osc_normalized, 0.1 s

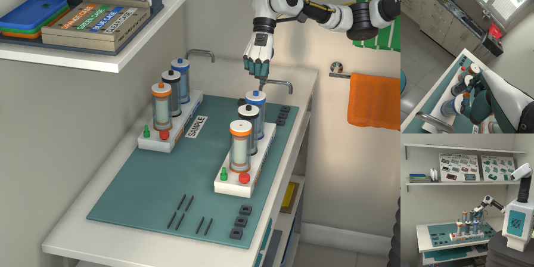R 467 -375 1044, 1 2 -100, 62 78 3, 4, tips 18 33 106, 19 59 109, 7 45 63, -10 42 56, -22 41 51. Base. Camera 1284 1124 1889, -33 -79 -51, -92 39 -1

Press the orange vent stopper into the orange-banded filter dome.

[0.108, 0.100, -0.010, -0.009, -0.011, -0.078, 1.00, 0.000, 0.000, 0.000, 0.000, 0.000, 0.000, 0.000, 0.000, 0.000, 0.000, 0.000, 0.000, 0.000, 0.000, 0.000, 0.000, 0.000, 0.000]
